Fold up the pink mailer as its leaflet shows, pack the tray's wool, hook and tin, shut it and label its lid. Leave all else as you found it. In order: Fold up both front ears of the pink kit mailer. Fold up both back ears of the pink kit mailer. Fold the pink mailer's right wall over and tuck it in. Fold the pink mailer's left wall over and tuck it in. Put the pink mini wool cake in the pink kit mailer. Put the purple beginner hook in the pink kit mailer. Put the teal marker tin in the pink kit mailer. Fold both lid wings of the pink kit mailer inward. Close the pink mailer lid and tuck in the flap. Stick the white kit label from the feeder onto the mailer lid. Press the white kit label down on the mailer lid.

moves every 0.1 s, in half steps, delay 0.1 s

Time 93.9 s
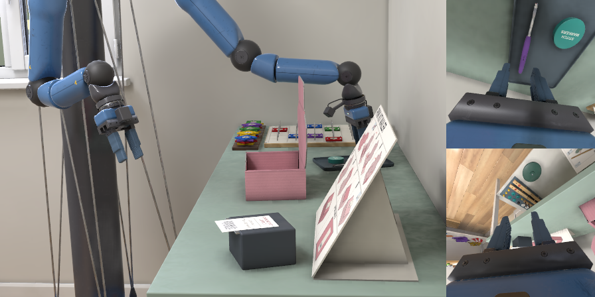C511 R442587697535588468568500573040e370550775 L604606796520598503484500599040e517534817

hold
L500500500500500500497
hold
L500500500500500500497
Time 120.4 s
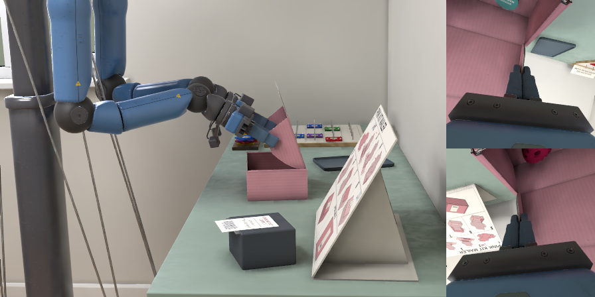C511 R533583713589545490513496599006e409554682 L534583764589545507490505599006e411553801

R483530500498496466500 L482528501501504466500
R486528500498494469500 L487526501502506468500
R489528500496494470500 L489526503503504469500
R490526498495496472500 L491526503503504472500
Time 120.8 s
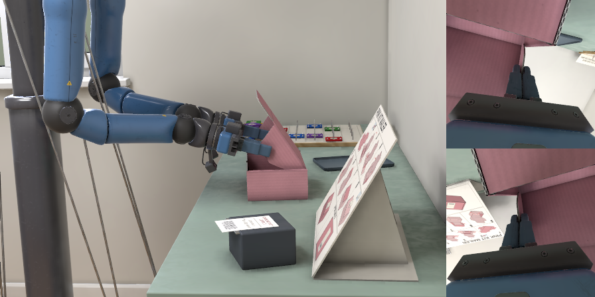C511 R529589712598521492509495599006e406553679 L530589765598521504494505600006e408553804

R492522500496496476500 L493520501502504476510
R496512501497496486500 L496510501500504486500
L499502499501502496500
hold
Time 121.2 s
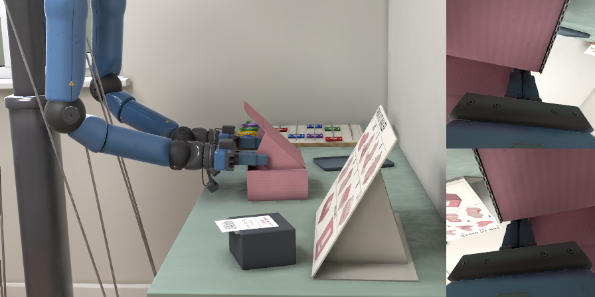C511 R528593712600506495505497600006e407553680 L528592765600506501498504600006e410553803

hold
hold
hold
hold
L475498500
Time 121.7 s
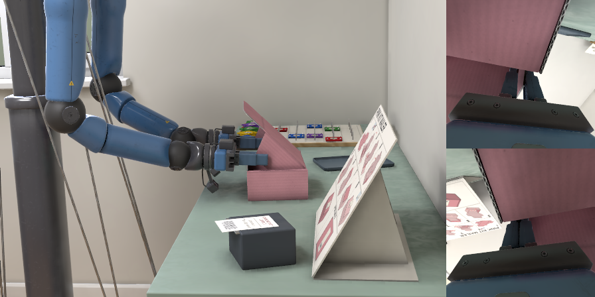C511 R528593712600506495505497600006e407553680 L528592765600507502498504600017e410553803

L449494502
L438480507500496494500
L439462517500490489503
L451434533502484482500
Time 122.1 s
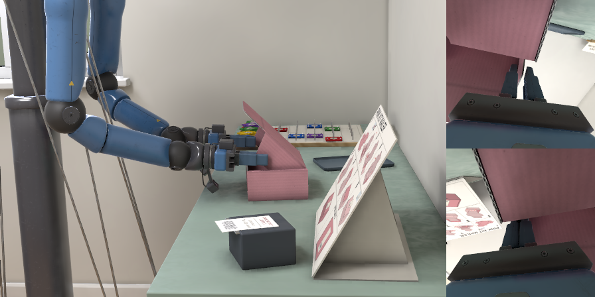C511 R528593712600506495505497600006e407553680 L518589766600504504496504600016e404551811

L465408545505478479507
L474400545511476492500
L480406536517478512504
L491426520521484533500
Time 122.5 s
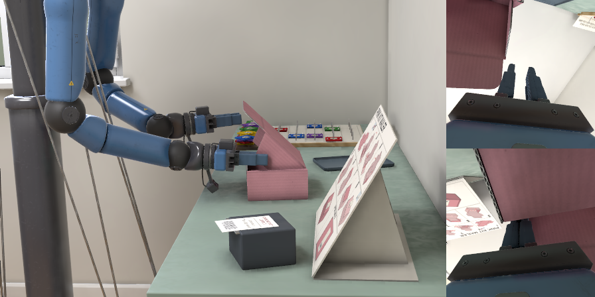C511 R528593712600506495505497600006e407553680 L510570775598496519481498598027e399548819

L500446503522490548505
L507456487523500556500
L512458478523508556506
L516456471525516554500
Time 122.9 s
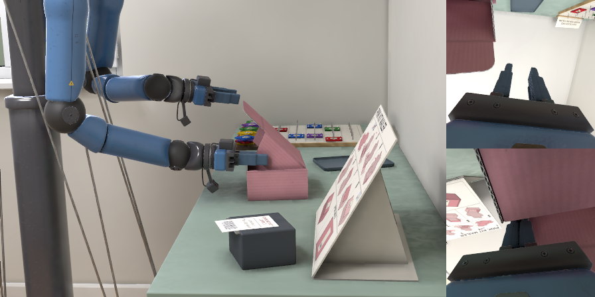C511 R528593712600506495505497600006e407553680 L510558775593527525481475595038e402549816

L518458466526526553505
L519460465526538550500
L519460468523546544505
L517464469521552539500
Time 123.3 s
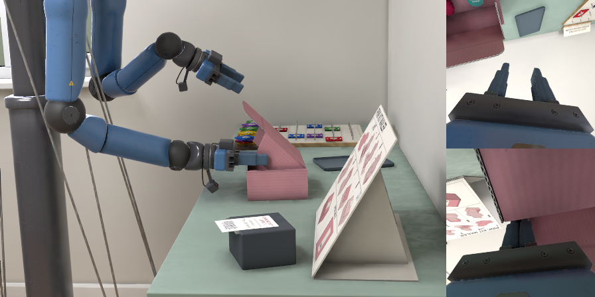C511 R528593712600506495505497600006e407553680 L514548768581558514516457589048e413554801

L518470466521558533503
L520480461519562526500
L523492458517562517503
L529508450514564514500
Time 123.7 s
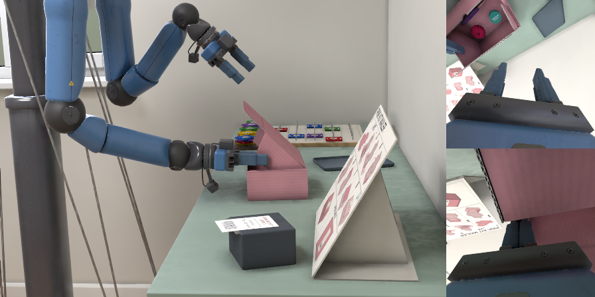C511 R528593712600506495505497600006e407553680 L518543760567574491561453564054e429554791

L534524440514564514503
L541540430514562514500
L544552422512562516500
L532552433510554513500
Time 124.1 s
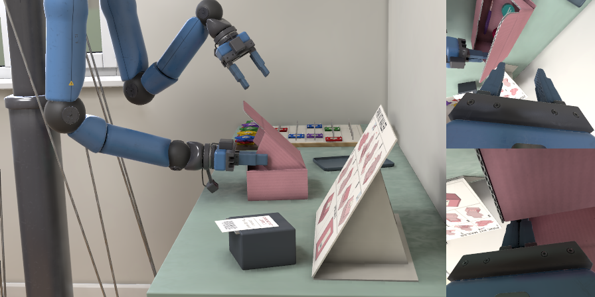C511 R528593712600506495505497600006e407553680 L526549746548583471587457523057e443552786

L511548454507536510500
L498534475504520504500
R499500501 L496514490501508501500
hold
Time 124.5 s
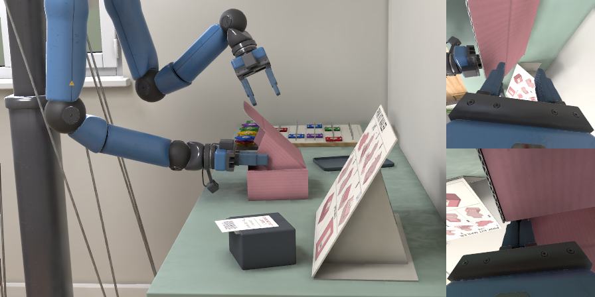C511 R528593712600506495505497600006e407553680 L529558737535587465593462499057e447551784

hold
L499502501
L489518503500500503500
L479534504500500508500
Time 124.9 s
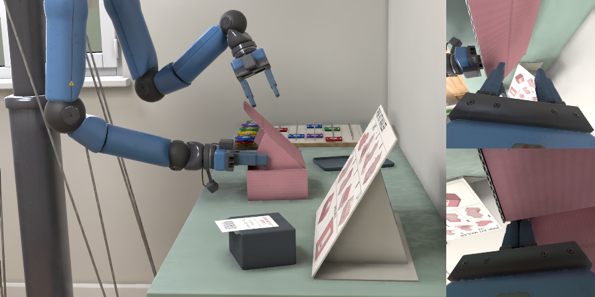C511 R528593712600506495505497600006e407553680 L528559737534587465593463499057e445551784

L476542504500500520500
L479550504501500530500
L490556501502502528500
L501560499501500521500
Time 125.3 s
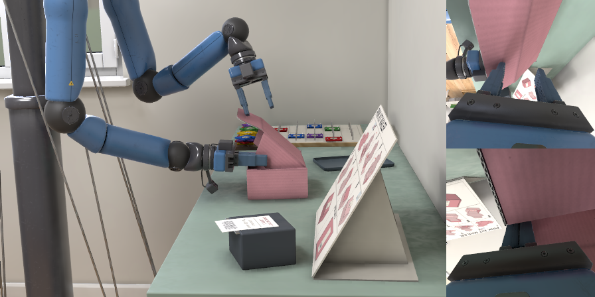C511 R527593712600506495505497600006e407553680 L523568737519592465598479498057e447551785

L513556499500500511500
L518548499
L514530500
R500498500500500500510 L506510500
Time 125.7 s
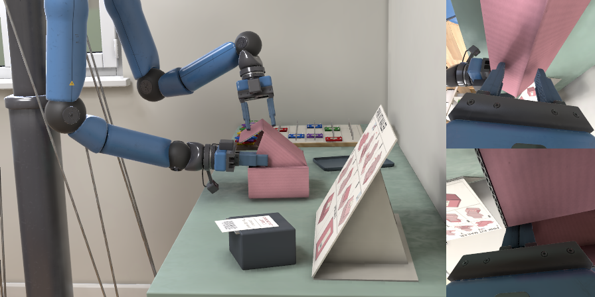C511 R528593712600506495505497600006e407553680 L526578737512593465599487497057e448550785

R500498500 L496492501501498499500
L487480501
L486474500
L489472500
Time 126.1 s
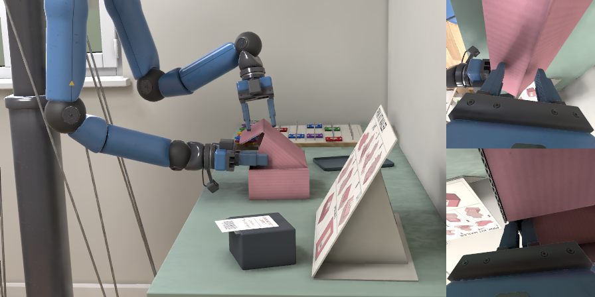C511 R528593712600506495505497600016e407553680 L524576737512593465599486498057e448550785

L494482500
R494500500
R473498501
R450494501
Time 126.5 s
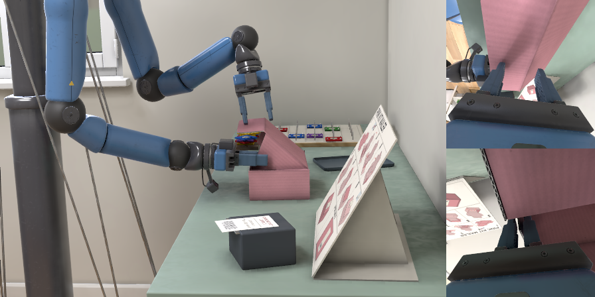C511 R527593712600506495506497600016e405553679 L523572737512593465599486498057e448550784

R445484486494506503500
R452470468489516508497
R477450444480526517500
R500434425473532524500
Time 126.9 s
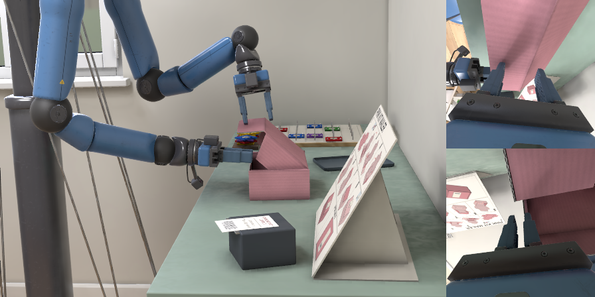C511 R516588708598510486513503599016e398551672 L523572737513593465599486498057e448550784

R517436428471528531500 L500500500
R526446444474520539500
R532454458477510545496
R534466472479498551500
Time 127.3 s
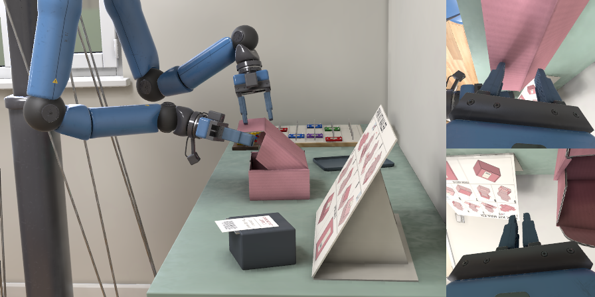C511 R520575694589530466526528592009e399552676 L523572737513593465599486498057e448550784

R541476485481488552500
R549486502482474551500
R555496519484460549500
R557506533485450542500
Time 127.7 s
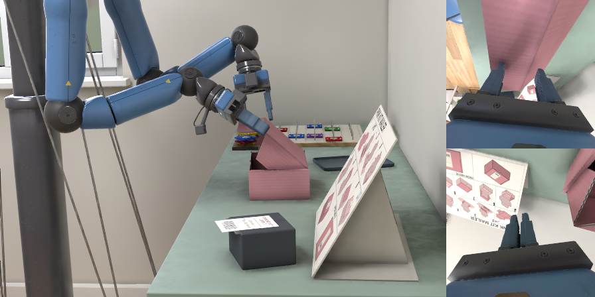C511 R530570692577557471499546589009e413554685 L523572737513593465599486498057e448550784

R557516542490444535503
R556522549492440532503
R557524553492438530503
R556528557495438527503
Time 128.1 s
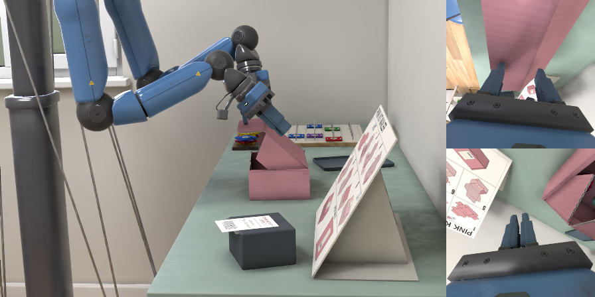C511 R543574701566575496451546574010e432553689 L523572737513593465599486498057e448550784

R551532562500436525496
R548536564504438527500
R547536563505442531500
R541532557507450533500
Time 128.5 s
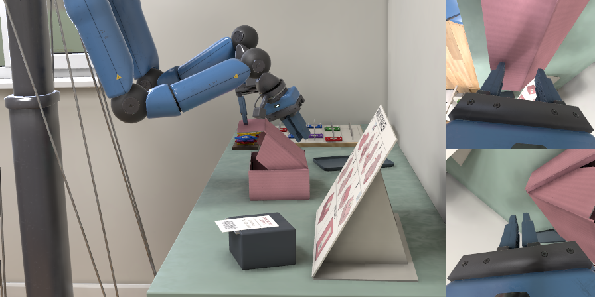C511 R554582715544587523415532541006e455547691 L523572737513593465599486498057e448550784

R535528550508458531497
R529528544508464528500
R518532538507474521500
R508538537504482516500
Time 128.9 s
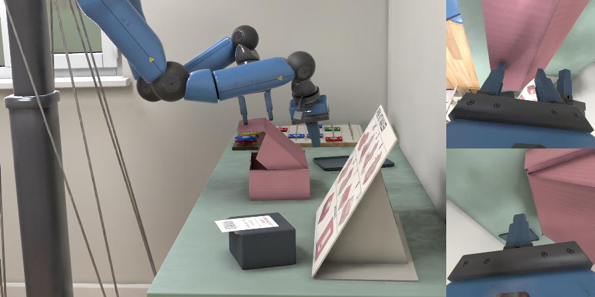C511 R562588726514592538401509513000e476533694 L523572737512593465599486498057e448550784

R505542537503486511500
R506544535501488510500
R499550534501492507500
R495550532
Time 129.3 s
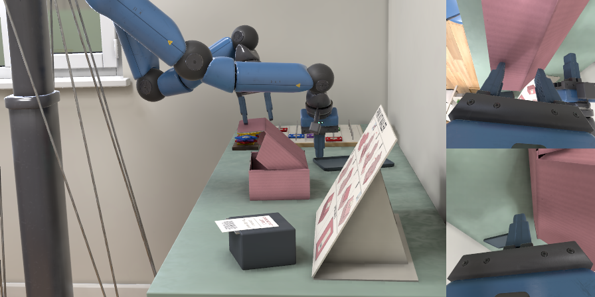C511 R563598734502591540400500503000e487521698 L523572737513593465599486498057e448550784

R493532518
hold
hold
hold
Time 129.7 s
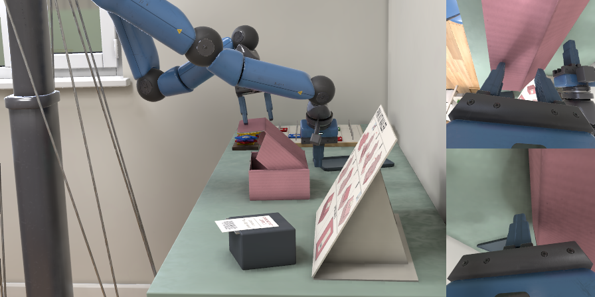C511 R562603737501591541400500502000e489518700 L523572737512593465599486498057e448550784

hold
hold
R499500501
hold
R497498500
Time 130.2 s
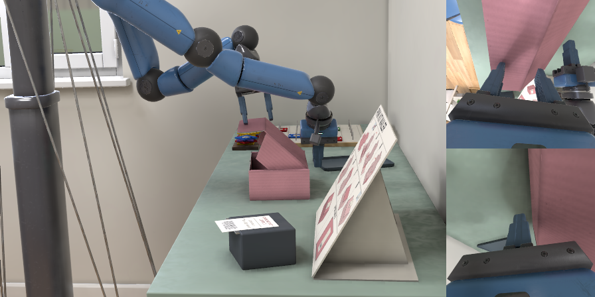C511 R562603737501591541400500502000e489519700 L523572737512593465599486498057e448550784

hold
hold
R500500500
R493504501500502500500
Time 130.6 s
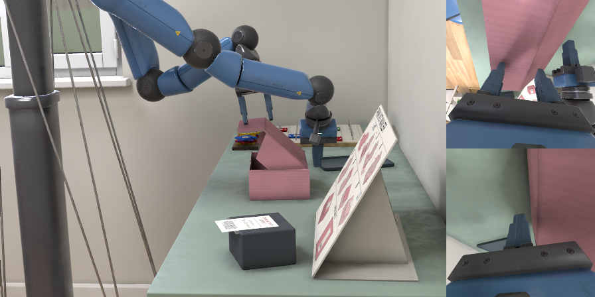C511 R562603737501591541400500502000e488520700 L523572737512593465599486498057e448550784

R486506503 L500502500
R483506503500502500500 L506512500499502501500
R484504501 L514524500500504503500
R489504500500502500500 L520530500
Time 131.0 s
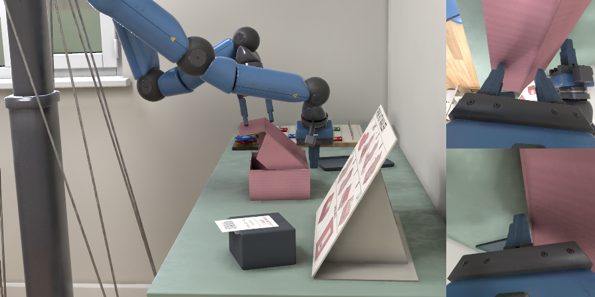C511 R559604738502591540400500504000e483526699 L524575737510593465599488497058e449550784

L523530500500502503500
L525528500500500503500
L527526499
L517528497500500492500
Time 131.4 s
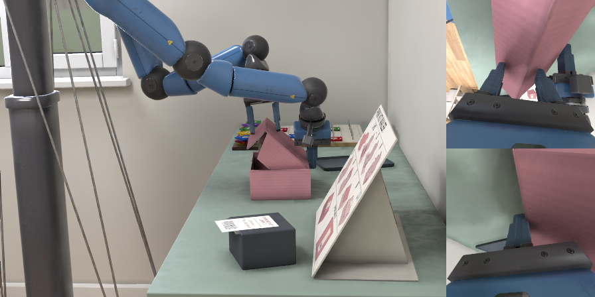C511 R558604738502591540400500505000e482526699 L529581737508593465599490496058e452549784

L504532499499500479500
R499502501 L494534500498500469500
L489534500499500465500
L489534500498500463500
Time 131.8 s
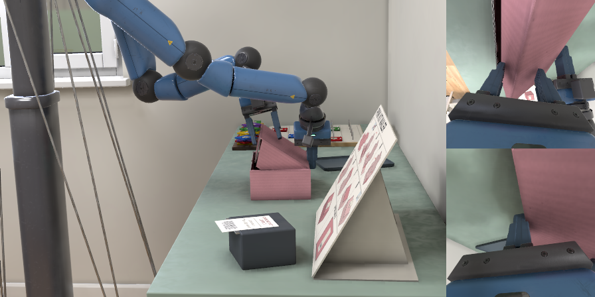C511 R558604738502591540400500505000e482526699 L528588737525590464596471496058e441552787

L489532500498500466528
L492522500499500476500
L492512500500500489500
L489510500500500494500
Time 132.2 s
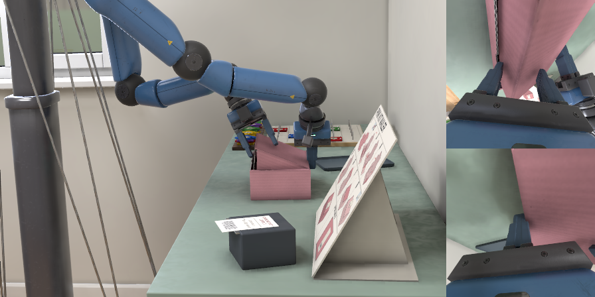C511 R558604738502591540400500505000e482527699 L526593737540584464589455496078e430554791

L487512501500500494500
L487510501500500494500
R501498499 L492508500499500493500
R513484490 L494516500499500487500
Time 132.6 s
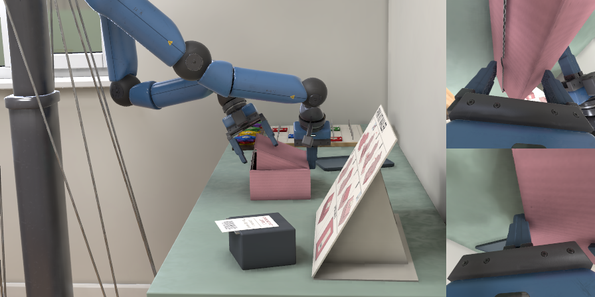C511 R558604738502591540400500505000e482526699 L524595737545582463587451497086e426554793

R523464478 L494528500499500482500
R523440464 L497534500500500477500
R518426455 L499534501499500476500
R512434458 L500532500499500476500
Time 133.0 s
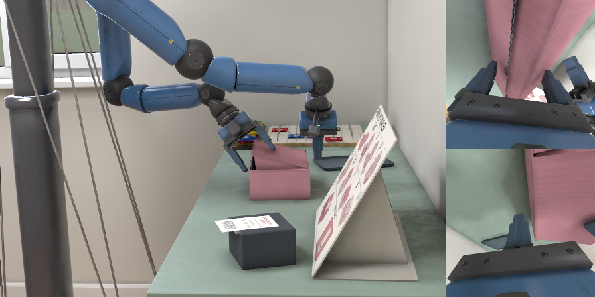C511 R563593731502591540400500505000e483526696 L523601737558572463577437497086e419554796

R509450469 L500532500499498476500
R504474485 L503530500499498476500
L503530500499500479500
R501500501 L501524501499500487500
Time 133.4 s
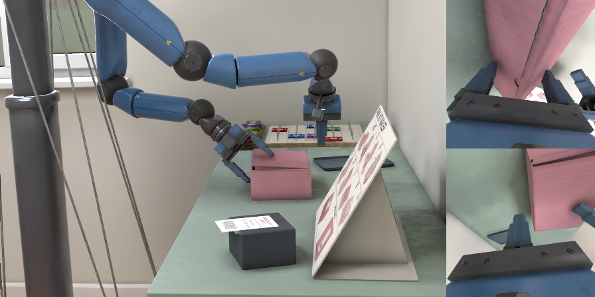C511 R564586726502591540400500505000e483526694 L524606737571560463564423498087e415554799

hold
hold
hold
hold
R486500477506512503500 L487482501
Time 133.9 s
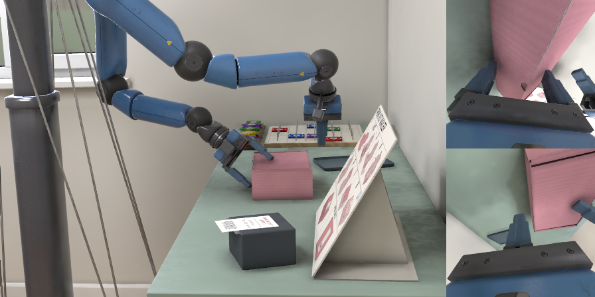C511 R564586726502591541400500505000e483526694 L524608737572559463563422498086e415554799

R471502450514524506507 L476458501
R452504424521536510500 L475434500
R442504409525546512509 L482420501501500501494
R438504401527550513500 L501420513501500513500
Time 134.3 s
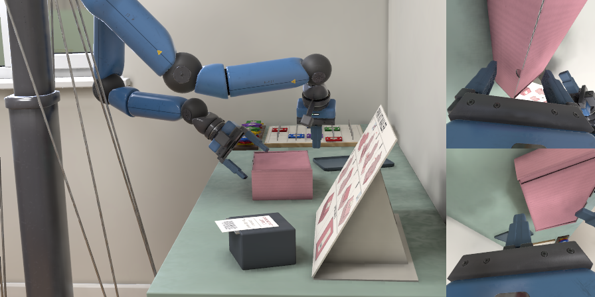C511 R557586714507586550404493525000e470538684 L520597738572559463563422498086e410553802

R438504401528550515507 L525430526501500527500
R439506400528552515500 L545456538501502541494
R439508400528552515503 L554482548499502551500
R438506399528552515500 L559490552499502554494
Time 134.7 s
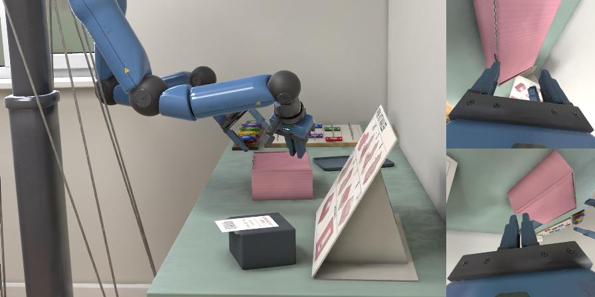C511 R543587692521576562422475557013e451547676 L525585744555574462579439497074e423554794

R437506397528552515503 L557490553501502555500
R437506397528552515500 L554490553502500554494
R437504397528552515503 L553490552501500552500
R437504397528554515500 L549490547502500548494
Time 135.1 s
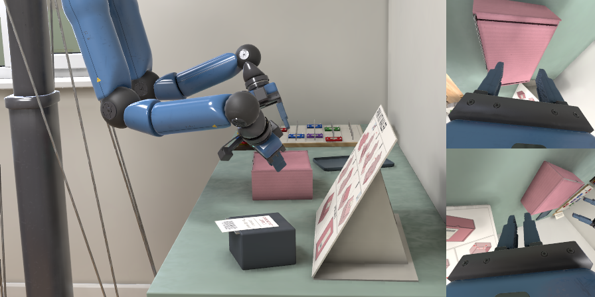C511 R529588669539565565453453575019e437551673 L538583755521590462597476496062e453549790

R437504397528554515503 L542490540502500540500
R437506397529552513500 L522494523501500524494
R435506396529552513503
R434506394528554515500 L497498500500500500494
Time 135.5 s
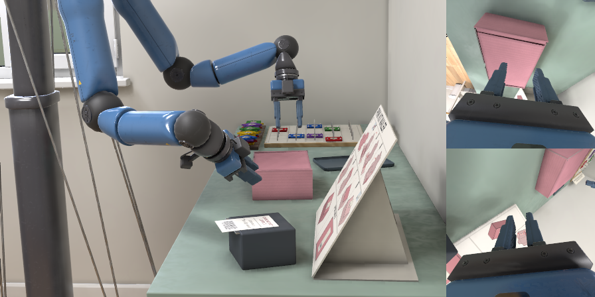C511 R515589646559556559490433574025e429553673 L545581762498592462600500496050e468542791

R435504396528554515503
R437504394528552515500 L500500500501500499494
R440506394529552516500
R440506394529554516500 L500502500500500500494
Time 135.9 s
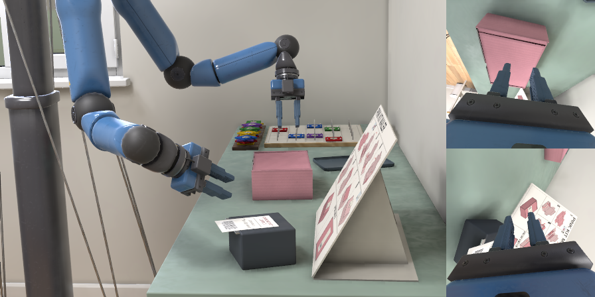C511 R500590623574552543525419554028e425553670 L545581762499593462600500496038e468542791

R438506396527554516506 L500500500
R444512399527552516500
R458520407524548513500
R492532446514530509500
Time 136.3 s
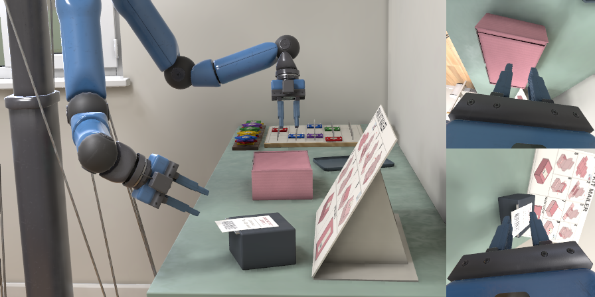C511 R488592601582553523549415520034e423551664 L545581762499593462600500496032e468542791

R526538486504510504500
R528528503 L501502501500500500497
L501502501500500500497
R500500500500500500500
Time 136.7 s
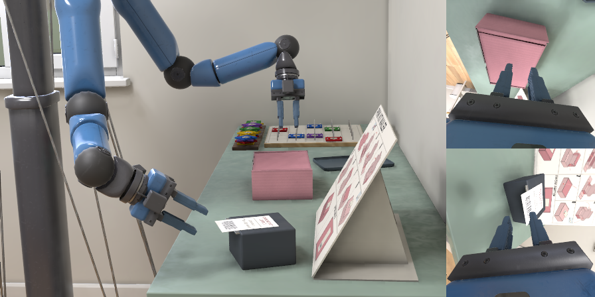C511 R491598597582554518553416512034e424551662 L545581762499593462600500496032e468542791

hold
hold
hold
hold
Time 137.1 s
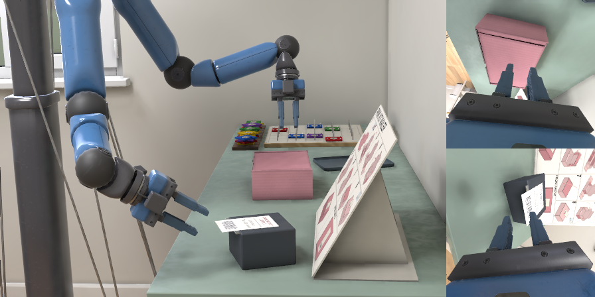C511 R490598597582554518553416512034e424551662 L545581762499593462600500496029e468542791

hold
hold
R514506503
R531512506
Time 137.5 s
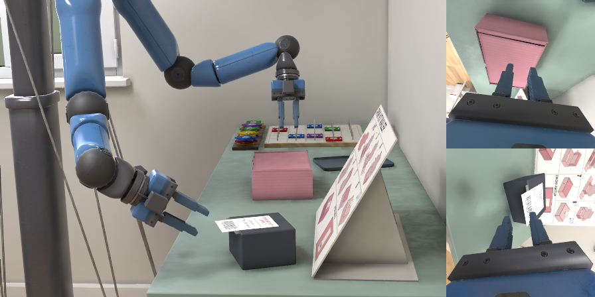C511 R491598597582554518553416512034e424551662 L545581762499593462600500496029e468542791

R538510508
R539506509500500500497
R539504509
R535500508500500500495
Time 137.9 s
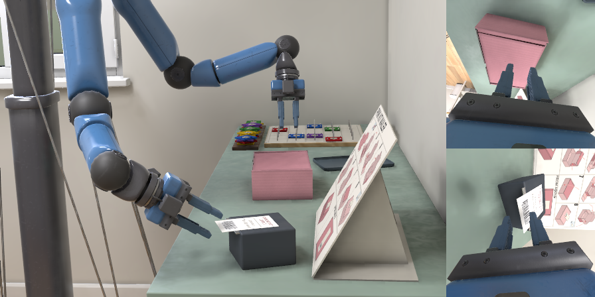C511 R499601599582554519553416512034e427550661 L545581762499593462600500496029e468542791

R518494505
R504490501500500500495
hold
R500498500500500500495
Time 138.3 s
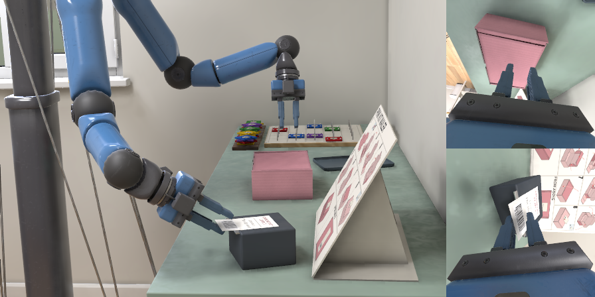C511 R503599599582554519553416512024e427550662 L545581762499593462600500496029e468542791

hold
R500500500500500500495
hold
R499498501500500500496
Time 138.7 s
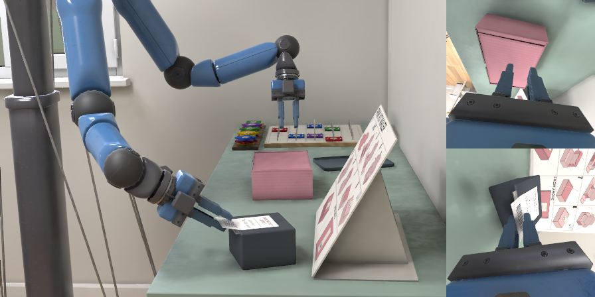C511 R503599599582554519553416512014e427550662 L545581762499593462600500496029e468542791

hold
R500500500500500500497
R500500500
R497498500500500500497
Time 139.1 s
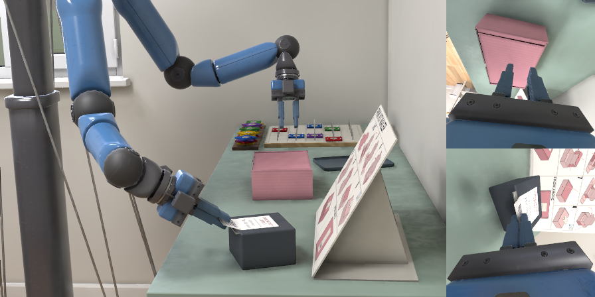C511 R503599599582555519553416512005e427550662 L545581762499593462600500496029e468542791

R483492497
R465490492
R461458491
R470424495500500503500
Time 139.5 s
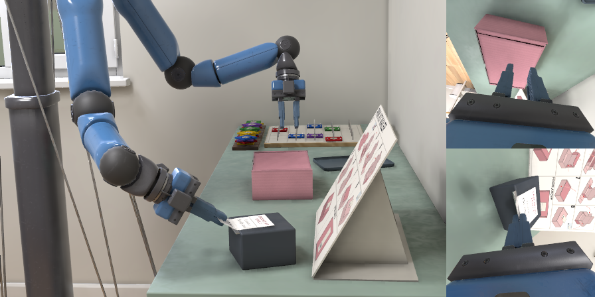C511 R499596599582554519553416512000e426551663 L545582762499593462600500496029e468543791

R484402510503500506500
R495396530505500511500
R512412564508500523500 L501500501
R525434595509502533500
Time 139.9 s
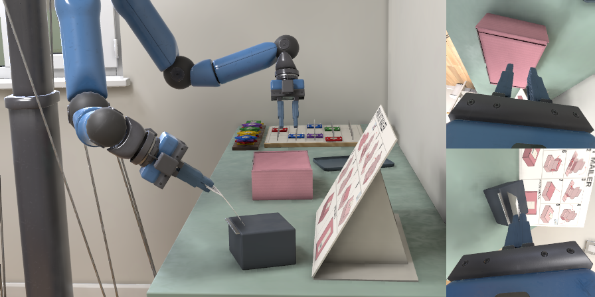C511 R496575602578560519559420510000e425552667 L545581762499593462600500496029e468542791

R532452611507504533500
R531464615502506528500
R531474618500508525500
R532480619495508521500
